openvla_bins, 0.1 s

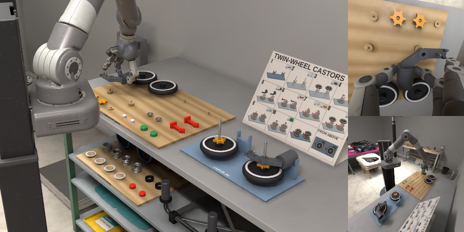R -210 -167 2164, -12 82 56, -63 -49 60, 39, tips 0 -34 175, 30 107 171, 0 29 177, -30 105 172. Base. Camera 907, 0 -90 -44

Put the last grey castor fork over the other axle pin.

139 127 113 128 128 128 41 128 128 128 128 128 128 128 128 128 128 128 128 128 128 128
